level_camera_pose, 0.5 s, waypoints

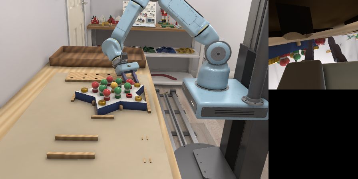R -12 384 1002, 41 67 -62, 84 -1 54, 36. Base. Camera 1181, 1 38 92, 100 -3 0
R497596500541567438584499554036 B500500500

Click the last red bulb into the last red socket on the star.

R498597500541567438584499554000
